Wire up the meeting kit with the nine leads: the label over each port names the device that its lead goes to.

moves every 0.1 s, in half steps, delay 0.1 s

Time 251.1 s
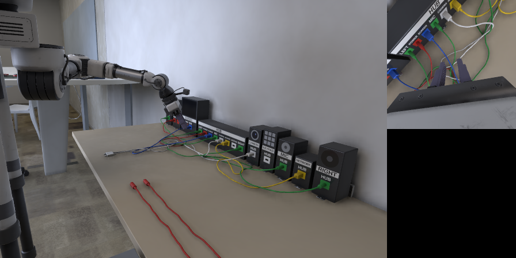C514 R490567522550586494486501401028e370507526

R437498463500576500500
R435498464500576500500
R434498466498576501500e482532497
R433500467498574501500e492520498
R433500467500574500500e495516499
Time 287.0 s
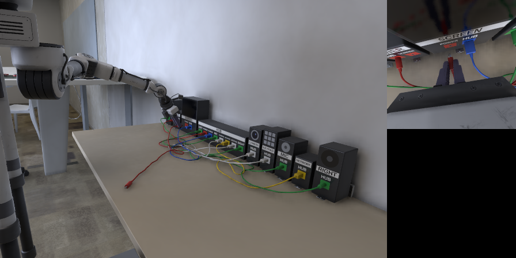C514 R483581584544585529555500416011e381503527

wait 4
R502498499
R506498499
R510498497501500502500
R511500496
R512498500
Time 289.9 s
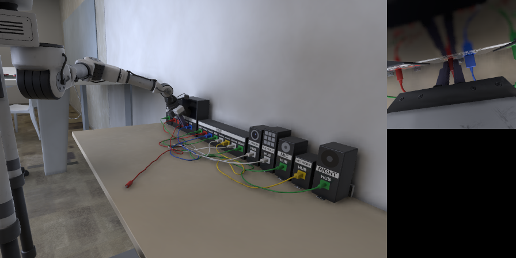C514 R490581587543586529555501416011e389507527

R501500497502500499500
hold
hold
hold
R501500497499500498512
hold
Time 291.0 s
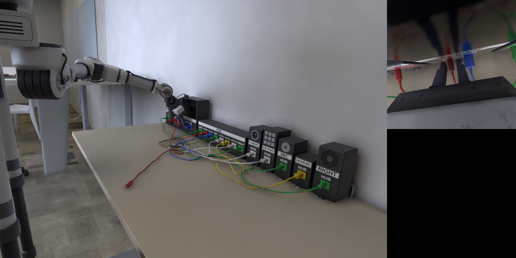C514 R490581586544585530555500417023e388507527

R489478493
R479456480
R470448453e456442491
R466454425501502502500e448434486
R466468397499510503500e442442483
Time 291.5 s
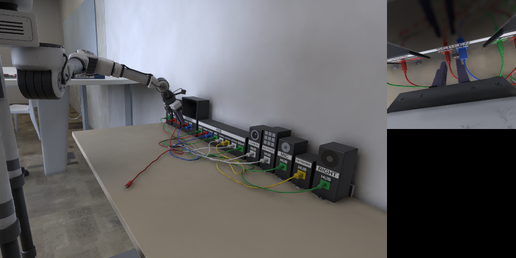C514 R484572577544585530555501416023e379496525

R470480381498522501500e441454481
R472490373498542501500e437476483
R473494370498560501500e435502487
R475496369497570499500e437522490
R477498368497574499500e443534494
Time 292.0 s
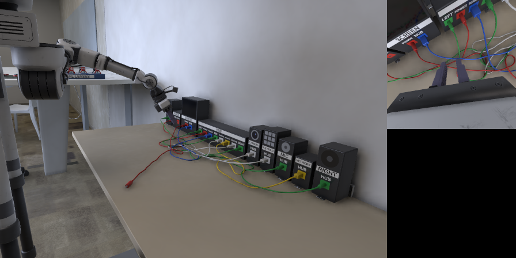C514 R477568544551585510518501402023e363491521

R475498369498574501500e457544497
R475500369498574501500e469544499
R473500370498576501500e482542501
R471500371498576501500e490538503
R470500369498574501500e504538507
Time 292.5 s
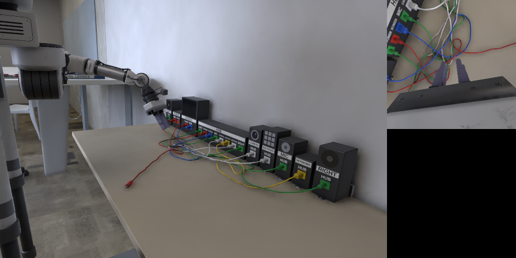C514 R470568511545586477454501411023e355501521

R469502370498574501500e515532510
R470502372498574501500e526522513
R469502375498574501500e541522515
R467502376498574501500e549520518
R467504378498574501500e566514517
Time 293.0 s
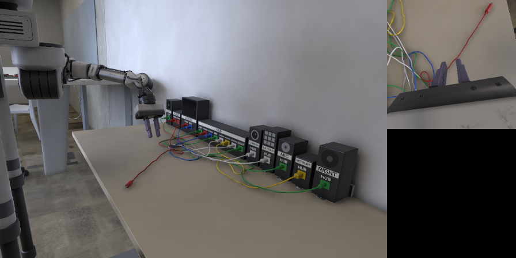C514 R462568477521586454409500459023e363507524

R465506379500574500500e579512517
R466506381500570500500e591510514
R468508380500560500500e597508511
R469514382501546502500e602508505
R474526399500526500500e582510501
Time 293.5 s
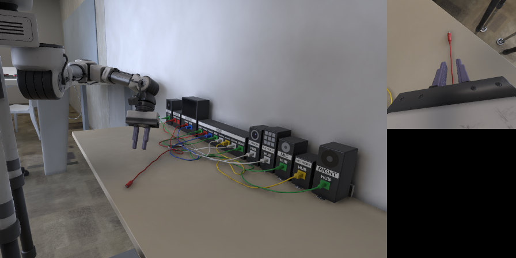C514 R454571445492587451401500516023e387509527

R482536425
R491538457
R496532481500500500500
R500520496
hold
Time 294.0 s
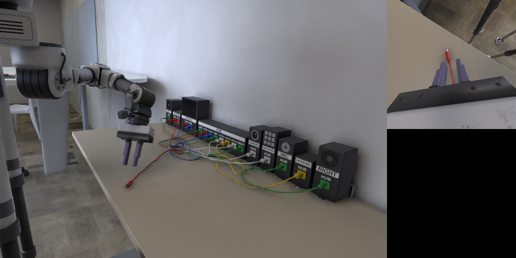C514 R451579434490587451402500520023e396513527

hold
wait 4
R503508489
R506518478
R506528471498498501500
R506536471
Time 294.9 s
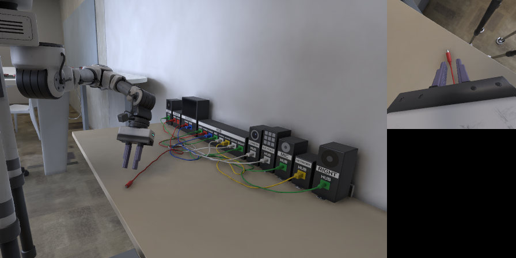C514 R452582431490587451402500520023e401515526

R504538479e528514496
R502534487
R500526496
R499518498
R500510500
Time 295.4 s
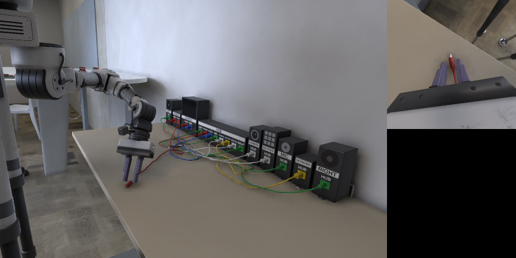C514 R453590427490586450402499519023e405519525

hold
hold
hold
R500500500500500500477
hold
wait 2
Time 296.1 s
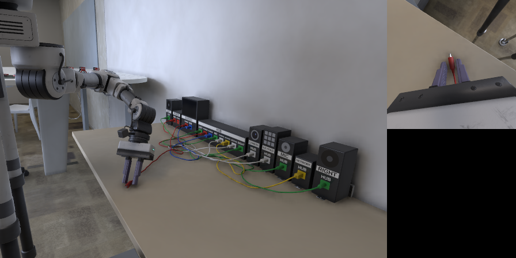C514 R453591427490586451402500519014e405519525

hold
hold
R500486500
R500458500
R501432509
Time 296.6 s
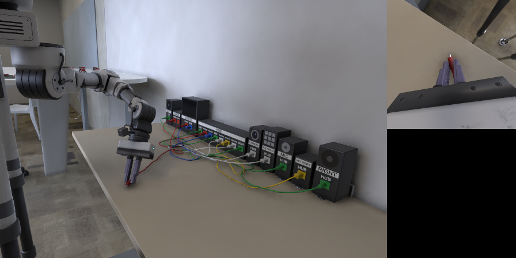C514 R453587427490586451402500519012e405518526

R500414521
R501416546500496500500e444458507
R502434580498490501500e410462508
R504456606498476501500e380480505
R506472619498460501500e366488497
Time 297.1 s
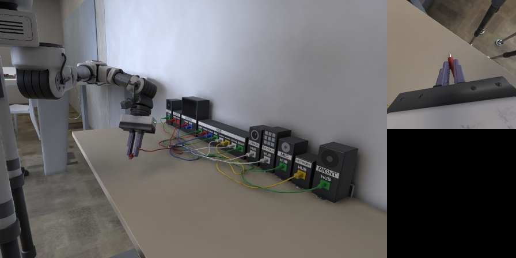C514 R453569443494586450401499510012e386509527

R508482625500446500500e366490485
R510490628500438500500e373488476
R511494630500434500500e386488471
R511498630500434500500e406490469
R510500633502432499500e419492468
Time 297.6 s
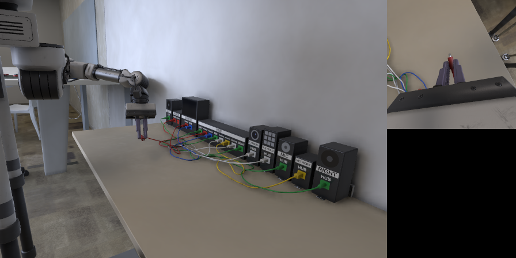C514 R455566477522586453410499457011e355506521

R510502633502432499500e435490471
R508502634500432500500e448486475
R509504636500432500500e463484480
R508506637502432499500e479480484
R508506637502434499500e490478490
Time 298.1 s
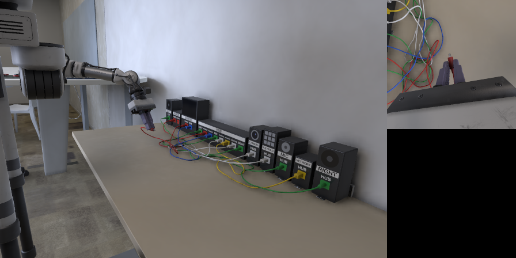C514 R457567512545586475452499412011e342503515

R507504635500434500500
R505506636500432500500
R506506638503432501500e519470505
R506508638503432501500e531464510
R506508638503434501500e543466514
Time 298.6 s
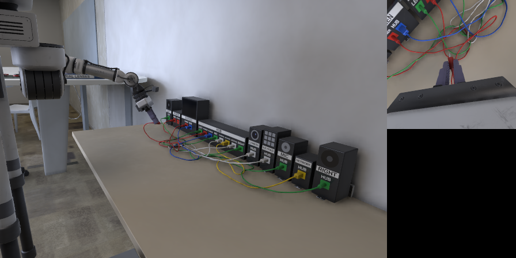C514 R458568549552585505511499401011e345497516

R505508636502434499500e549474518
R507510635502442499500e557490522
R510512633503456501500e562510527
R515516630501474502500e563534528
R523522623500488500500e568554530
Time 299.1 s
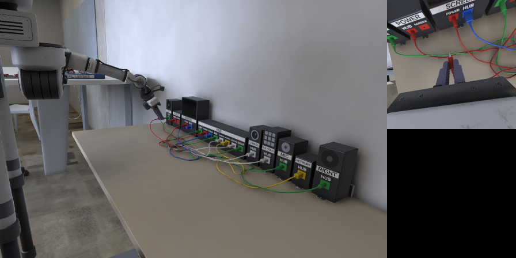C514 R459571584544585528553500415011e360497522

R532532606e577564529
R544544581e583558524
R547544554503502501500
R538534529
R525520511
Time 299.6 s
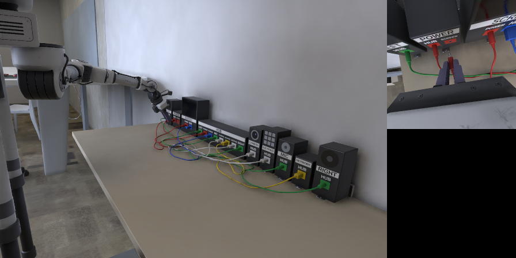C514 R468580604544585529555500416011e378511527

hold
hold
hold
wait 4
R503500501
R508500498
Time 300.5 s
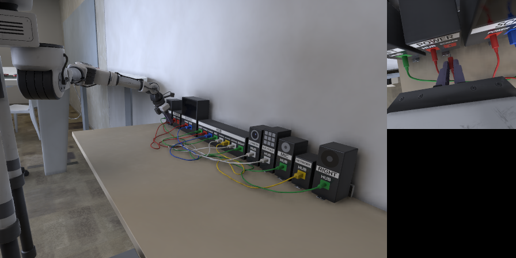C514 R469581604544585529554500416011e380512527

R512500497
R511498498
R509498504
R510500506
R510502506
